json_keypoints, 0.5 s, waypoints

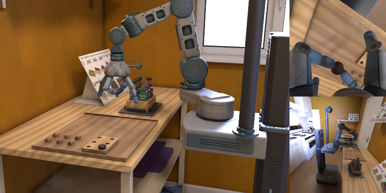R 484 -6 954, 1 1 -100, 26 97 1, 24, tips 0 -21 126, 98 0 155, 0 22 126, -97 0 156. Base. Camera -69 1365 1331, 29 -93 -25, -95 -30 1
{"arm": {"points": [483.7, -6.9, 1073.9, 478.8, -27.3, 953.7, 490.1, 15.2, 954.1], "thumb": [0.0, -21.4, 126.0], "index": [98.3, 0.0, 155.3], "middle": [0.0, 21.5, 126.1], "ring": [-97.3, 0.0, 155.7]}, "base": [0.0, 0.0, 0.000]}

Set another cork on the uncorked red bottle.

{"arm": {"points": [477.5, -126.9, 1105.6, 472.7, -140.0, 985.6, 482.2, -112.7, 985.7], "thumb": [0.0, -19.3, 124.4], "index": [97.6, 0.0, 155.8], "middle": [0.0, 17.2, 123.2], "ring": [-97.6, 0.0, 155.6]}, "base": [0.1, 0.0, 0.001]}
